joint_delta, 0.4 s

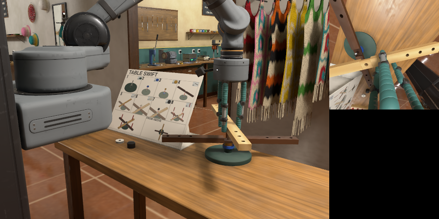R joints -31 62 42 97 -13 48 -26, 532 -122 148, -1 0 -100, -29 -96 1, 46. Torso joints 892. Base. Camera -197 -560 400, 70 67 -24, 69 -72 -1

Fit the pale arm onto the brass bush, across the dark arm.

R511436568417512509566491 B500500500
